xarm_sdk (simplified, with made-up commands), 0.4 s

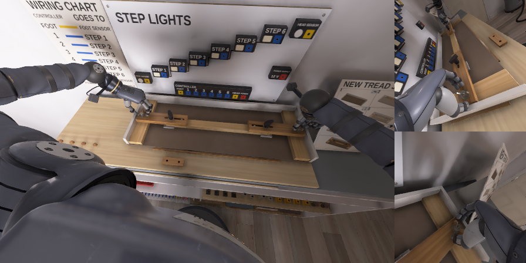R 639 -205 965, 0 -1 -100, 72 -69 1, 39, tips 15 19 124, 23 72 126, 6 73 125, -10 41 59, -22 40 53. L 400 458 965, 0 1 -100, -46 89 1, 39, tips 15 -20 124, 24 -75 125, 6 -74 125, -10 -41 59, -22 -40 54. Base. Head 26 56. Camera 114 32 1469, 50 25 -83, 44 -90 0
right.set_servo_cartesian([639.0, -204.9, 964.8, 179.6, 0.2, 46.4])
right.set_gripper_position(348)
right.move_thumb(14.7, 18.5, 124.3)
right.move_index(23.3, 72.2, 125.6)
right.move_middle(6.4, 73.4, 124.9)
right.move_ring(-9.8, 41.3, 59.5)
right.move_little(-21.9, 40.4, 53.4)
left.set_servo_cartesian([400.0, 458.2, 965.3, 179.7, 0.0, -152.8])
left.set_gripper_position(349)
left.move_thumb(14.9, -20.0, 124.2)
left.move_index(23.8, -74.6, 124.9)
left.move_middle(6.2, -74.3, 124.9)
left.move_ring(-10.4, -41.2, 59.5)
left.move_little(-21.6, -39.7, 53.8)
base.move(0.0, 0.0, 0.0)
head.move(26.1, 56.0)

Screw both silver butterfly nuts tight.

right.set_servo_cartesian([638.0, -205.6, 964.4, 180.2, -0.1, 79.7])
right.set_gripper_position(390)
right.move_thumb(14.8, 17.5, 124.3)
right.move_index(23.3, 75.4, 125.6)
right.move_middle(6.3, 76.4, 124.8)
right.move_ring(-9.8, 40.6, 63.8)
right.move_little(-22.0, 39.9, 57.4)
left.set_servo_cartesian([399.5, 458.1, 965.6, 179.7, 0.0, -118.4])
left.set_gripper_position(395)
left.move_thumb(14.9, -16.6, 124.0)
left.move_index(23.9, -76.7, 125.1)
left.move_middle(6.1, -76.7, 124.7)
left.move_ring(-10.4, -40.6, 64.4)
left.move_little(-21.5, -39.5, 57.3)
base.move(-0.2, 0.0, 0.0)
head.move(25.9, 56.0)
